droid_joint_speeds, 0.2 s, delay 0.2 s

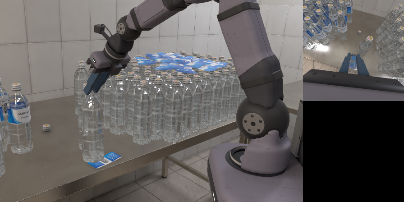R joints 35 16 103 0 22 1, 524 -329 287, 51 -36 -78, -59 -81 0, 24. Torso joints 908. Camera 263 613 562, 6 -95 -31, -100 -7 4

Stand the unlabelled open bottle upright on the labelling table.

[-0.22, 0.34, -0.46, 0.07, 0.11, -0.09, 1.00, 0.000]
